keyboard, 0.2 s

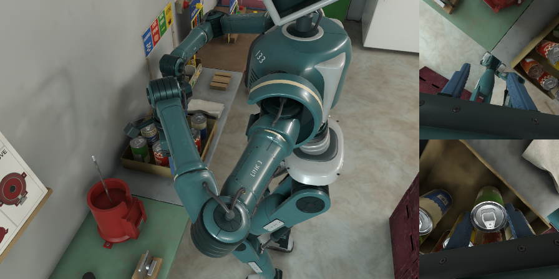R -138 807 921, -1 100 0, 78 1 63, 53. L -109 647 575, -1 100 0, -17 0 99, 61. Base. Camera 1692, -2 71 70, 100 3 0

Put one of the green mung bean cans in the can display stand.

R> r13 q1 x11
